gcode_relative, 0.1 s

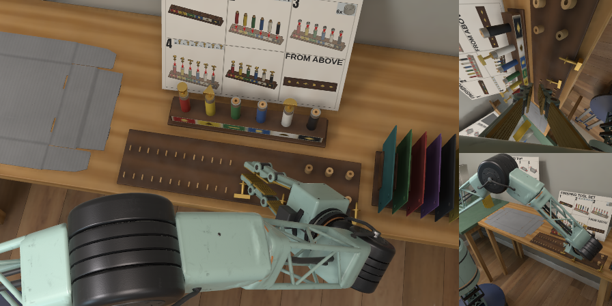R 605 -585 91, 45 67 -59, -79 0 -61, 16. Base. Camera 216 -661 1278, 33 11 -94, 31 -95 0

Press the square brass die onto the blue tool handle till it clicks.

G91 G1 X-7.3 Y-17.6 Z-3.8 A0.4 B5.3 C1.3 S16.0
